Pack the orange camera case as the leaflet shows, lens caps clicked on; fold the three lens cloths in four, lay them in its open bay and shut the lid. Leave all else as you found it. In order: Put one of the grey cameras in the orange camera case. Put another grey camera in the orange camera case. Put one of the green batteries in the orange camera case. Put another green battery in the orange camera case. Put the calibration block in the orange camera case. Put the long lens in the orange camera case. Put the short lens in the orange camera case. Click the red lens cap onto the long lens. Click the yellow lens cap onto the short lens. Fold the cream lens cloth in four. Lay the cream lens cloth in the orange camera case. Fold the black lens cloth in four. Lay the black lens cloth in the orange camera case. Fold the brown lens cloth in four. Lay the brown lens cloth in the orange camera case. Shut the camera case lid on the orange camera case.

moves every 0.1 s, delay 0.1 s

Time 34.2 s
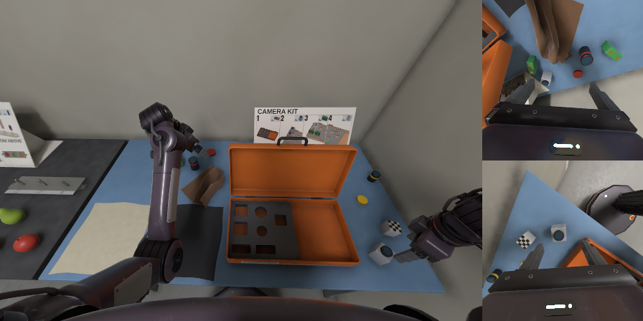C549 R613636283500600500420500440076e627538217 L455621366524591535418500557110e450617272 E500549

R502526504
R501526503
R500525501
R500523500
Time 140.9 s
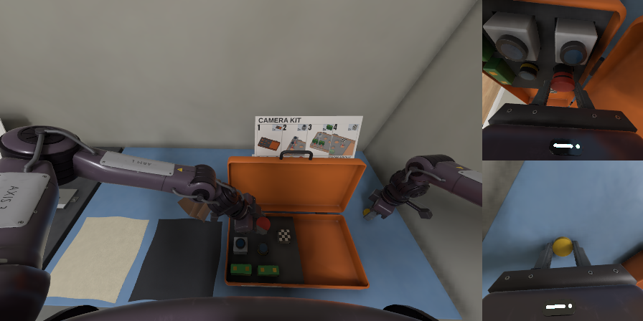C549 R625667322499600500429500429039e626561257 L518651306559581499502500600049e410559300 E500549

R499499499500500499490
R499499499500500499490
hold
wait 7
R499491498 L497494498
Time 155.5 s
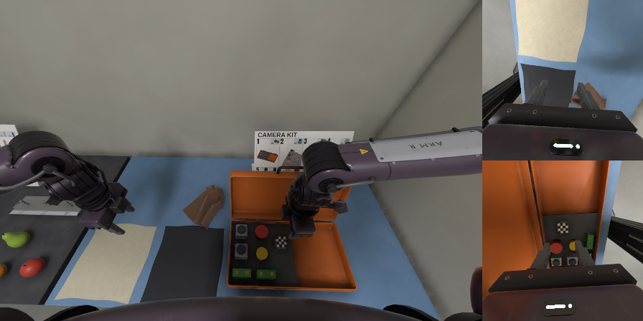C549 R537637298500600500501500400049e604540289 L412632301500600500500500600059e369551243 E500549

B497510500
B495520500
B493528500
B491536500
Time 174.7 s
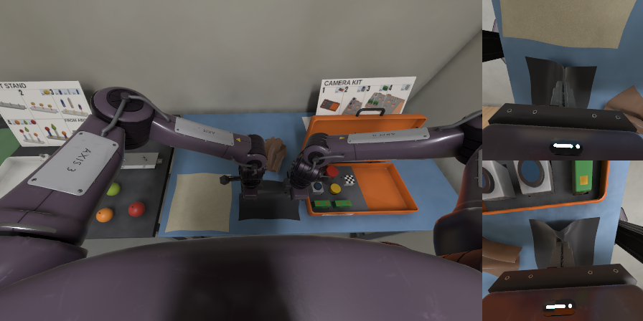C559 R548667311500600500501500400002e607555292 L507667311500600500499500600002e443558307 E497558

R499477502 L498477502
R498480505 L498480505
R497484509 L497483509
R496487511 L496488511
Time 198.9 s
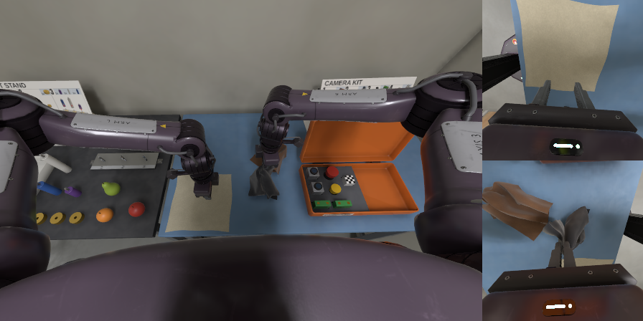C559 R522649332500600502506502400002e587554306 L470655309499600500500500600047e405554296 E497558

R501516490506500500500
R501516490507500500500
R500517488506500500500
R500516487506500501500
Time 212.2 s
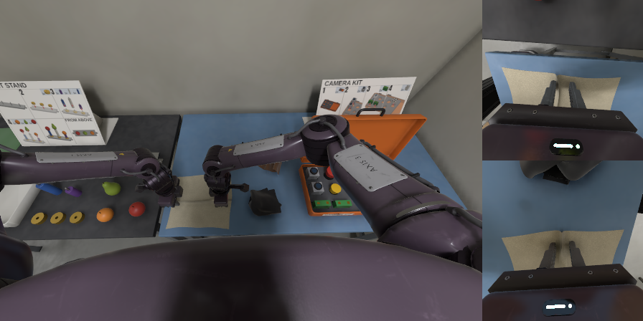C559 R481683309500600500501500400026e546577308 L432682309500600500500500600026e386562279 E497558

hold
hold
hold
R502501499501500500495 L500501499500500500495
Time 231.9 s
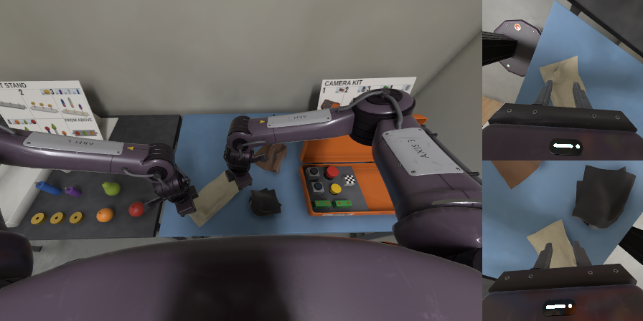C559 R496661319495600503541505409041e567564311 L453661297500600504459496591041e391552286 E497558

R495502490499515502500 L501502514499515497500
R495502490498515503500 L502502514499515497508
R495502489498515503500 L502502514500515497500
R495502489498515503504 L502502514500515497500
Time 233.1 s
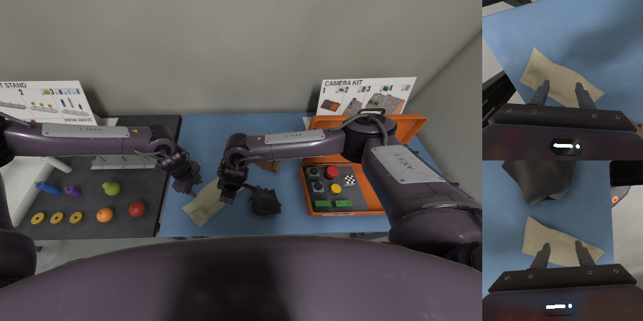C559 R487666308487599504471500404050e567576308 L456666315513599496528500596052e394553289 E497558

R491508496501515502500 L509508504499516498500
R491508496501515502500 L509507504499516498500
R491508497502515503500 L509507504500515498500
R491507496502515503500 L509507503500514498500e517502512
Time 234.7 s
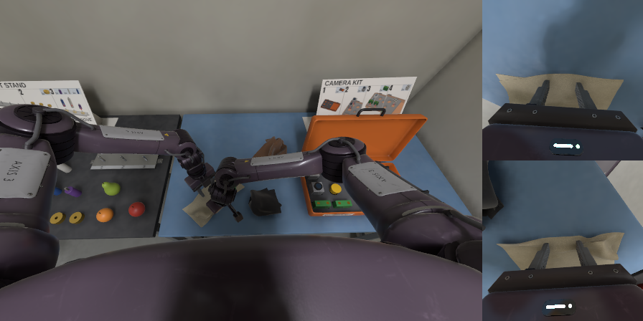C559 R478682305485598515429500429053e559589302 L464682320515598485571500571052e408563297 E497558

R501501499
R501501499500500500496
hold
R501501499500500500503
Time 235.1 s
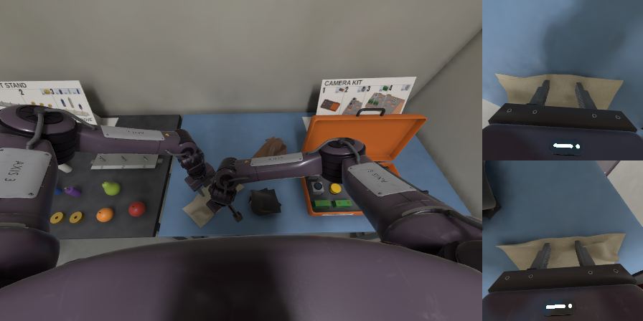C559 R478682306485598515429500430049e559590302 L463682320515598485571500571052e409563298 E497558

hold
hold
R501501499500500500496 L500502499500500500496
R501501499500500500496
hold
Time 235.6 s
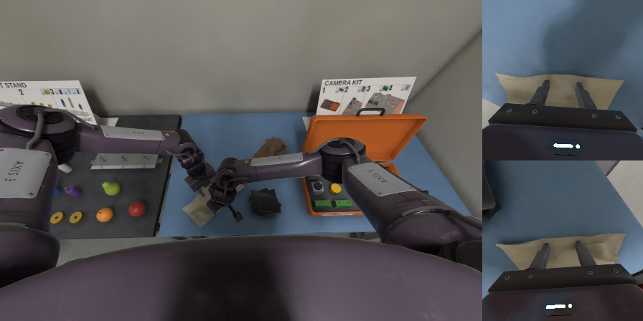C559 R477682306485598515429500430052e559590302 L463682320515598485571500571052e409563298 E497558

L500502499501500500496
hold
R502501499500500500496 L500502498500500500496
hold
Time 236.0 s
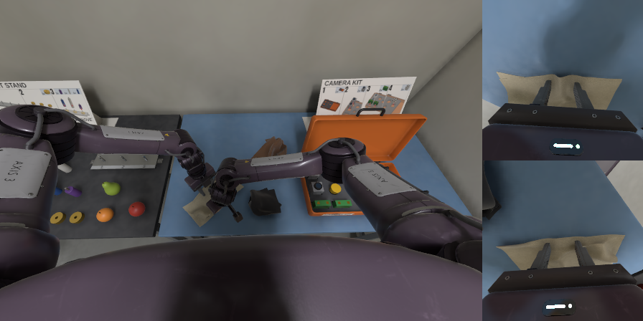C559 R477682306485598515429500430048e559590302 L463682320515598486571500570041e409563298 E497558

L500502499
hold
R501501499500500500496
hold
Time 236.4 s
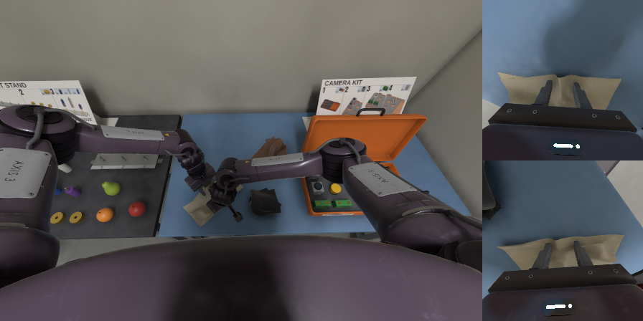C559 R478682306485598515429500430044e559590302 L463682320515598485571500570041e409563298 E497558

hold
R501501500500500499496 L500502499500500500496
hold
R502501499500500500496
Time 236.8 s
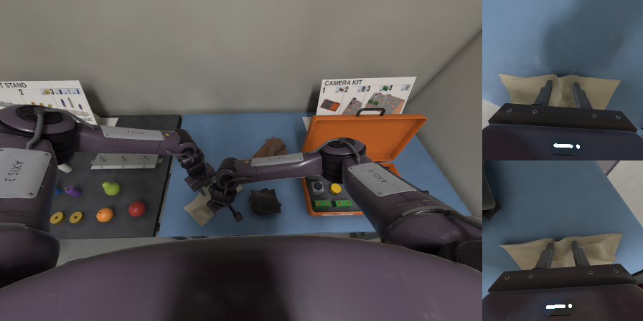C559 R477682306485598515429500430037e559590302 L463682320515598485571500570041e409563298 E497558

hold
R502501499500500500497 L500501499500500500496
hold
L500502499501500500497
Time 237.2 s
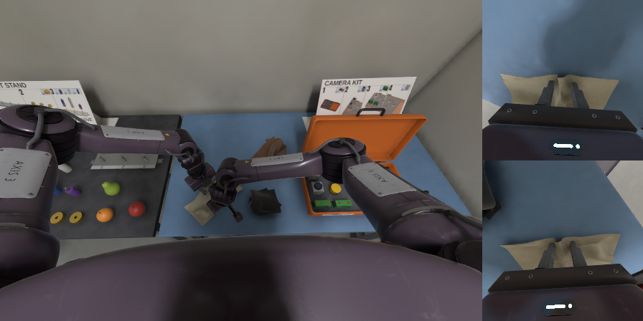C559 R478682306485598515429500430030e559590302 L463682320515598485571500570033e409563298 E497558

R501501499
R501501499500500500496 L500501498500500501496
hold
R502500500500500500496 L500501499500500500496
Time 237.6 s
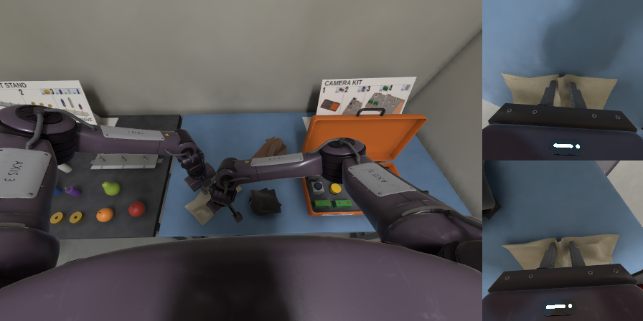C559 R478682306485598515429500430026e559590302 L463682320514598486571500570027e409563298 E497558

hold
R501501499
hold
R501500499500500499496 L500501499500500500496
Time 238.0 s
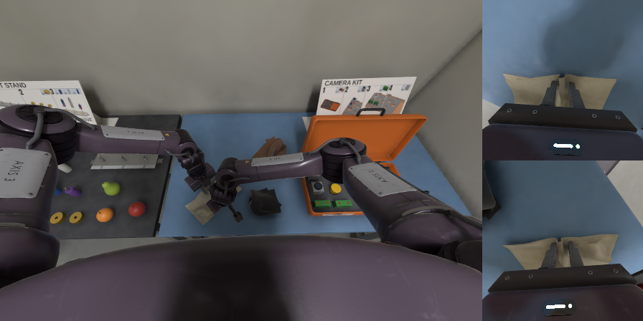C559 R478682306485598515429500430022e559590302 L463682320514598486571500570023e409563298 E497558

hold
R501500499500500500496 L500501499500499500496
hold
L500501499500500500497
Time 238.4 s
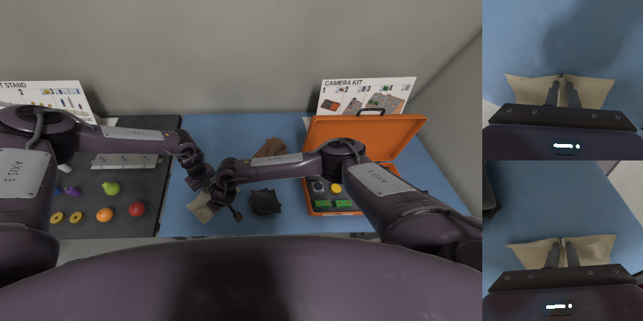C559 R478682305485598515429500430014e559590302 L463682320515598485571500571016e409563298 E497558

hold
R501500499500500500496 L500501499500500500497
hold
R501500500500500500497 L501501499500500500497
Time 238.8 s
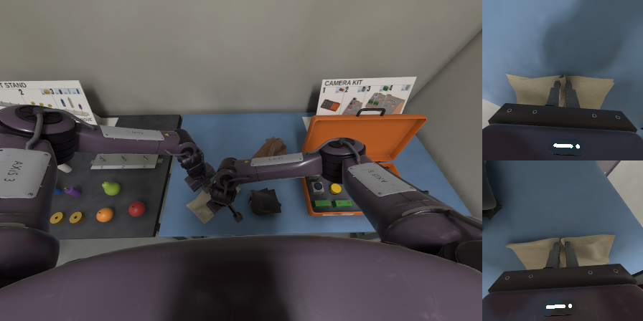C559 R478682305485598515429500430011e559590302 L463682320515598485571500571011e408563298 E497558

hold
R501500499500500500497 L500501499501500501497
hold
L500501499500500500500
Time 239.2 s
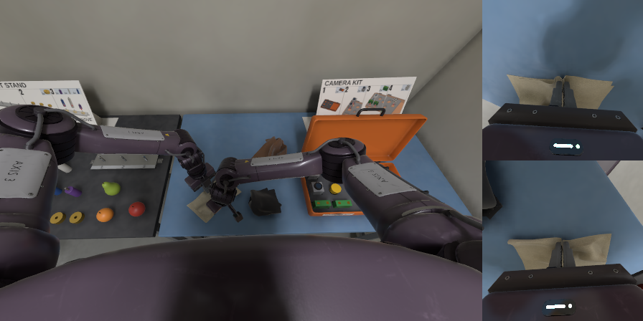C559 R478682306485598515429500430003e559590302 L464682320514598486571500570003e408563298 E497558

hold
hold
R501500499500500500506
hold
hold
L499501499
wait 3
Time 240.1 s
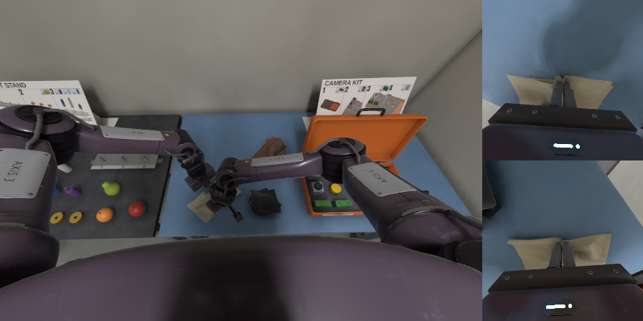C559 R478682306485598515429500430003e559590302 L464682320515598485571500570003e408563298 E497558

R501493499500499500500e499494504 L499494499
R501485499 L499485499500499501500
R501478499500499500500 L500477500
R502474499 L500473499501498500500
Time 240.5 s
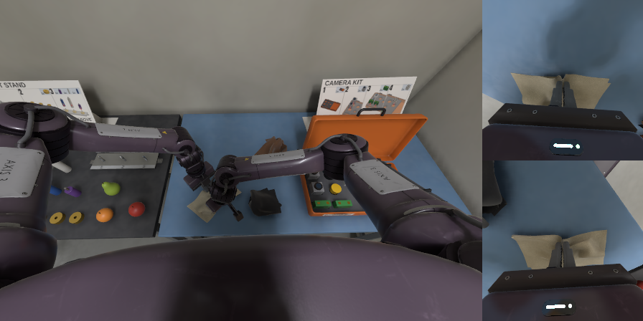C559 R478677305485598515430500429003e560587303 L463677319515598485570500571003e407561297 E497558

R502472499500499500500 L500472499
R501472499500498499500 L500472499500499500500
R501473499e499486507 L500472499500499501500e496483499
R502474499500499500500e499480509 L500473499500498501500e497484499
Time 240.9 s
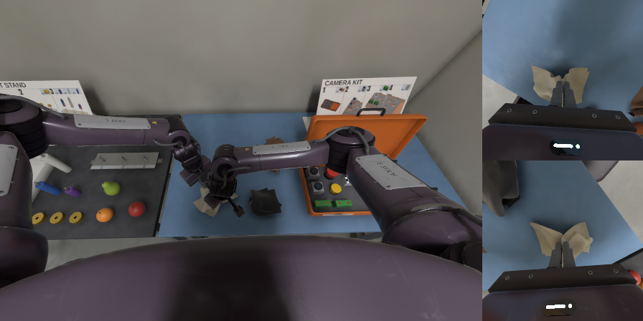C559 R478665306485598515431500427003e560583305 L463665319515598486569499572003e403555295 E497558

R503476500500498500500e500476510 L501475499e496487498
R504478500500498500500e500474509 L502477498500498500500e496489497
R505479500500496500500e502473508 L503479498500495500500
R506480501500493500500e504473507 L504480497500493500500
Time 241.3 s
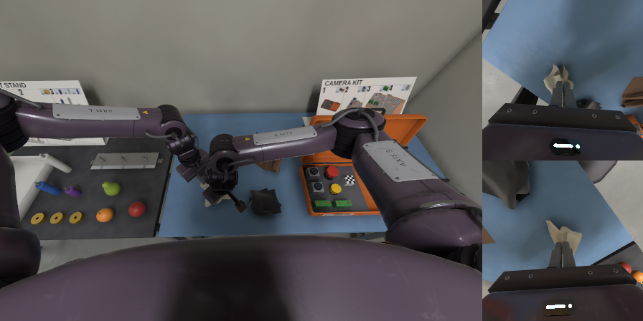C559 R479655306484598515434500425003e560574309 L464655319516598487566499575003e400548293 E497558

R508482502499490500500e509472506 L506482497500490500500
R510484504499488500500 L508483497500488500500
R511486505500487500500 L509486496499487501500
R512487504500487500500 L510487496500487500500
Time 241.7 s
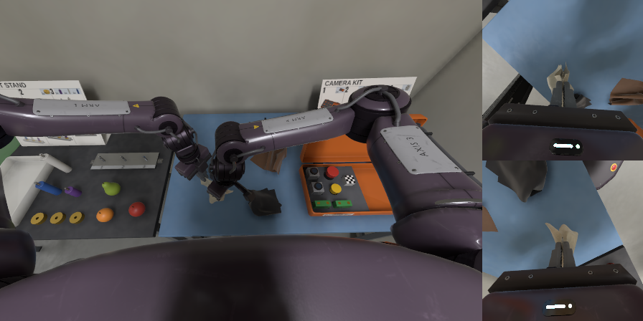C559 R482648308482598511447500416003e564562312 L466648318518598489553500585003e397546291 E497558

R512487504500487500500 L510487495500488500500
R511487504500487500500 L509487495500488500500
R511487504500487500500 L509487496500487500500
R512487504500488500500 L509487496500487500500
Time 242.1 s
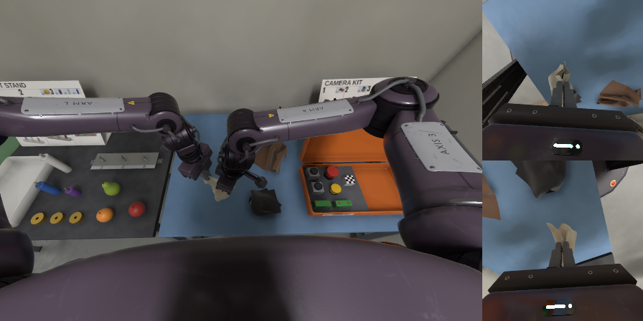C559 R487642310480598507465500406003e571558311 L470642317519598493536500593003e396545290 E497558

R512488504500488500500 L509488496500487500500
R512488505500487500500 L509488496500487500500
R512488504500487500500 L509487496500488500500
R511487504500487500500e509487498 L509487496500488500500
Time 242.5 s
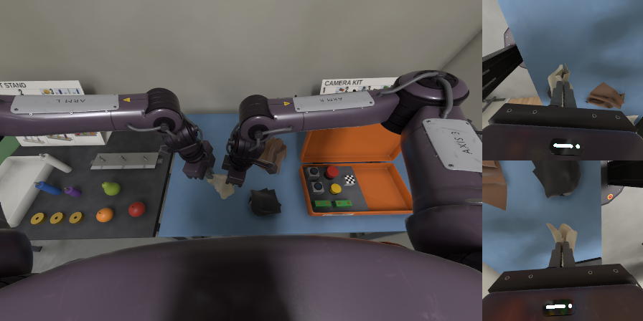C559 R492637312479598503484499401003e578554310 L474637315520598497516500599003e395544290 E497558

R511487504500487500500 L509488495500487500500e503494502
R512488504500488500500 L509488495500487500500
R511489503500489500500 L508489496500489500500
R510490503500490499500 L507490497500490500500
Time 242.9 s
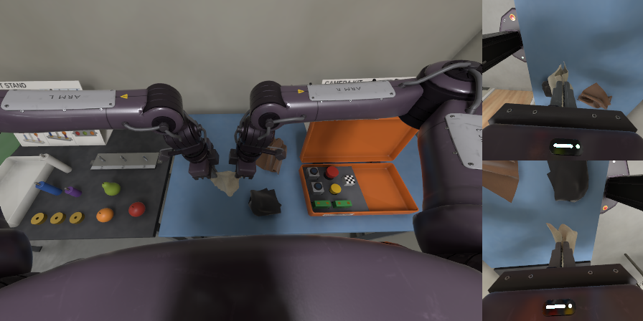C559 R497631315478598499503500400003e583549308 L477632314521598501496500600003e396542290 E497558

R507492502500492499500 L505492498500492500500
R504495502501495500500 L502495497500495500500
R503497500
L500499499
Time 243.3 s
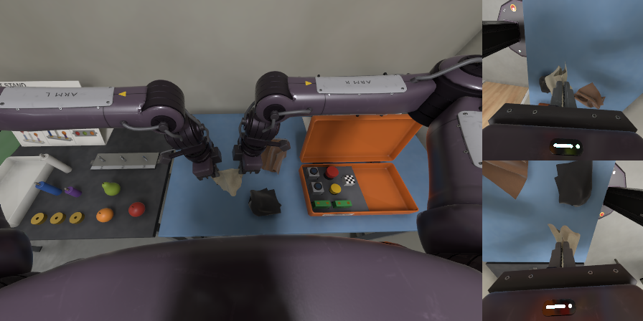C559 R499628316479598497514500401003e585547307 L479629313521598503486500599003e397541291 E497558

L500499499
hold
hold
hold
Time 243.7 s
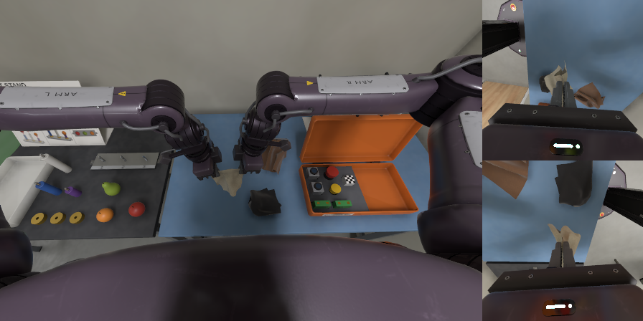C559 R499628316479598497514500401003e585547307 L479629313521598503486500599003e397541291 E497558

hold
hold
hold
hold
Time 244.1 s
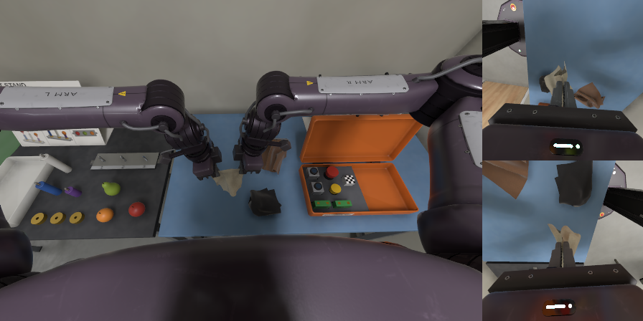C559 R499628316479598497514500401003e585547307 L479629313521598503486500599003e397541291 E497558

hold
B501496496
B503487489
B505477480
B507467470
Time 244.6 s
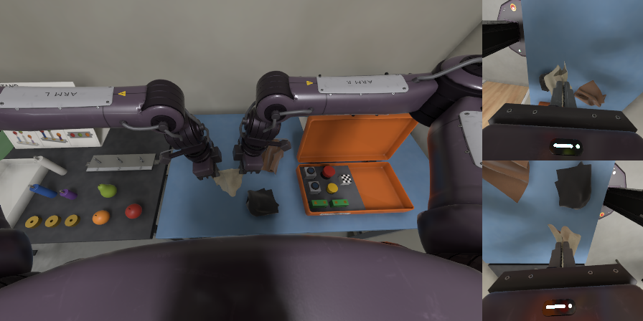C559 R500628316479598497514500401003e586547308 L480629314521598503486500599003e398542290 E497558

B509458462
B510451456
B510446452
B511442448
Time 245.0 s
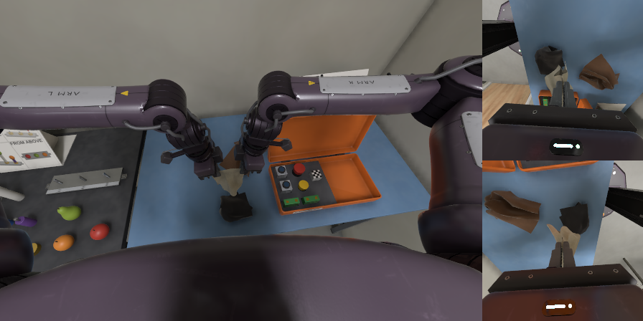C559 R500629316479598497514500401003e582547307 L480629313521598503486500599003e394541288 E497558

R499499497 B511440446
B511440446
B511443448
B510446451
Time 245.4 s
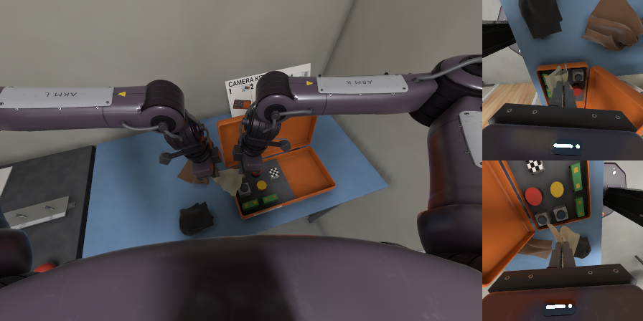C559 R499628316479598497514500401003e580547307 L479629313521598503486500599003e392541287 E497558

B509451456
B508458462
L497499497500500500500 B507466469
B505476478
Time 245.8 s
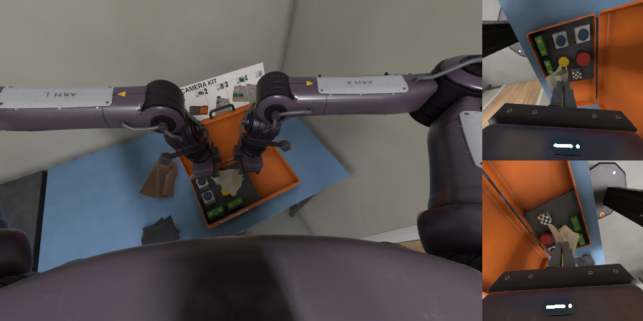C559 R499629315478598497514500401003e581547307 L479629313520598503486500599003e392541288 E497558

B504486487
hold
hold
hold
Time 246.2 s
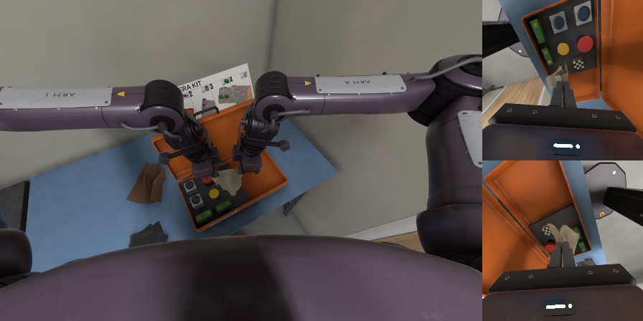C559 R499629316479598497514500401003e584547307 L479629313520598503486500599003e396541290 E497558

hold
hold
hold
hold
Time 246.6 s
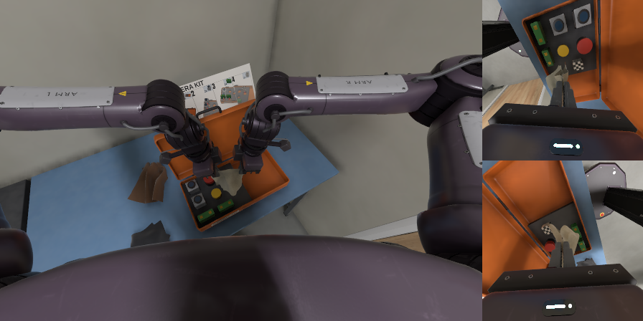C559 R499629316479598497514500401003e585547307 L479629313520598503486500599003e397541291 E497558

hold
hold
hold
hold
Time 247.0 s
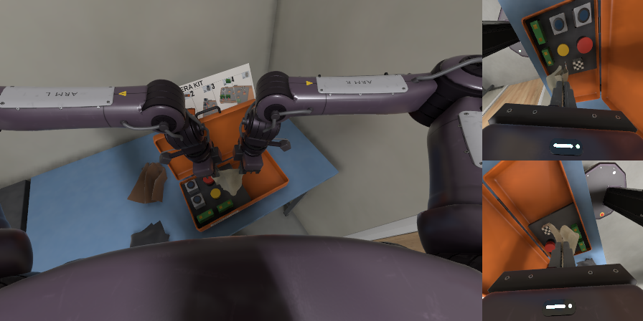C559 R499629316479598497514500401003e585547307 L479629313520598503486500599003e397541291 E497558

hold
R504501506501498500500 L504501505501498500500
R507503513501496500500 L508504512502496501500
R510506520502495501500 L512507518502494501500
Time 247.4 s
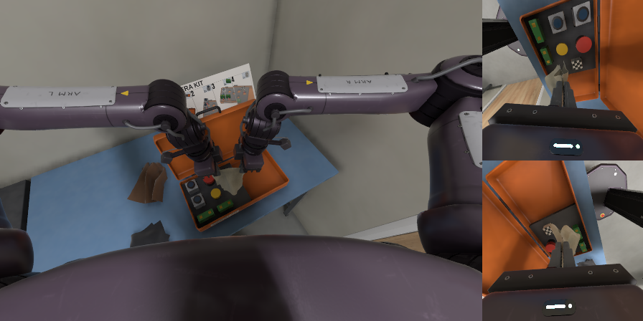C559 R500629318479598498516501401003e586547307 L480629315520598504484499599003e398542292 E497558

R512508526503494501500 L515508523503492501500
R514508530503492501500 L517508526503491501500
R515508532503491501500 L518509528503491501500
R515509531503491501500 L518510529504491501500
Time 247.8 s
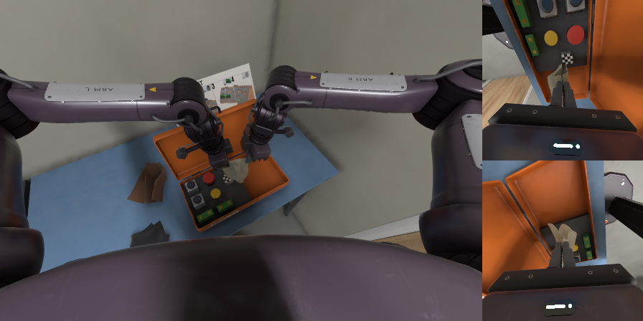C559 R506633332478597499528505404003e588548305 L488634328517598511471495595003e409545299 E497558

R514509531504492501500 L518510528504491501500e528505513
R513508532504492501500 L517509528504490501500e530503512
R514509532504491501500 L516510527504490501500
R513510530504491501500 L513512523504492501500
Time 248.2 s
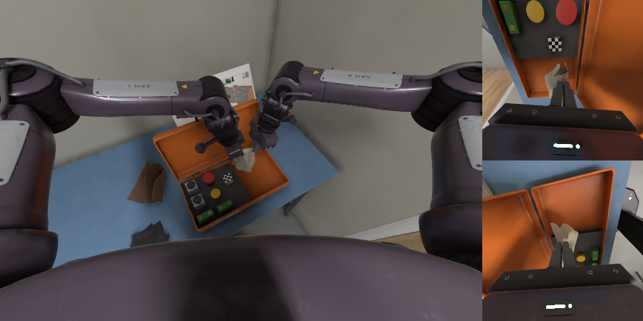C559 R513638347476597501541511409003e587549306 L496639341513597518457489590003e421547304 E497558

R512511527503492501500e492501505 L511514518504494501500
R508513520503495501500 L507517512503497501500
R505517513503498500500 L504520508503498501500
R503521507502499500500 L502520503
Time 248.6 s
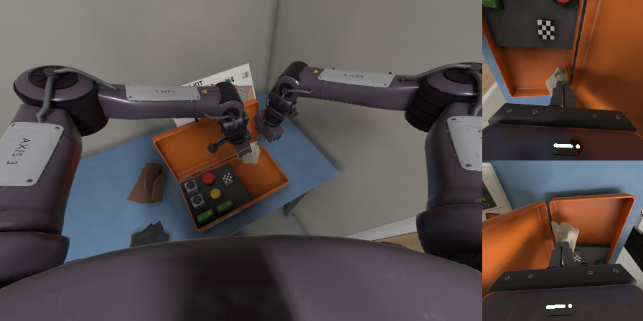C559 R516643356475597502548514413003e585549306 L499646347510597523452485586003e427550305 E497558

R501522504502500501500 L501520499502500501500
R502521499503500502500 L501519497503500501500
R503519496504500502500 L502517494504500502500
R504516493504500502500 L504514492504500502500
